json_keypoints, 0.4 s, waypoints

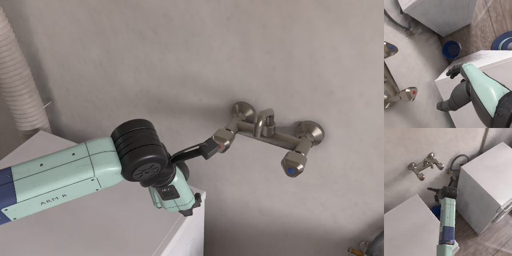R 150 717 1070, -29 85 -44, 43 -29 -85, 76, tips 15 1 125, 24 92 126, 6 92 125, -10 40 66, -21 39 59. Camera 456 178 1667, -38 70 -60, 88 48 0
{"arm": {"points": [184.8, 614.8, 1122.6, 128.9, 730.7, 1110.9, 170.3, 702.8, 1029.1], "thumb": [15.0, 1.2, 124.6], "index": [23.8, 92.1, 125.9], "middle": [6.0, 92.2, 125.4], "ring": [-9.7, 40.4, 66.4], "little": [-20.9, 38.8, 59.3]}}

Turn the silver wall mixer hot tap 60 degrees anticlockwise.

{"arm": {"points": [167.2, 663.3, 1063.4, 155.2, 785.6, 1103.6, 161.8, 779.8, 1007.6], "thumb": [15.0, 0.5, 124.5], "index": [23.8, 92.6, 125.4], "middle": [6.0, 91.9, 125.4], "ring": [-9.8, 40.6, 66.2], "little": [-21.5, 38.7, 59.0]}}
